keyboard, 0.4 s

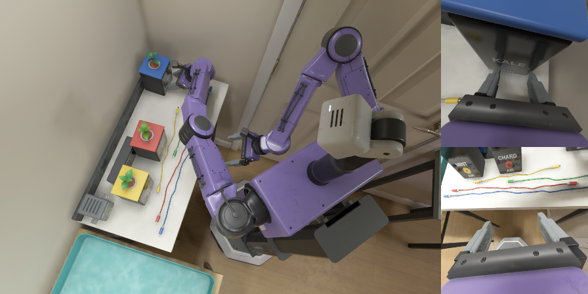R 120 978 328, -67 74 8, 13 1 99, 94. L -121 1073 683, -64 74 20, 30 0 95, 58. Base. Camera 1967, 8 94 33, 100 -8 0

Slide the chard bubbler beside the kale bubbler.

L> d22 r24 s7
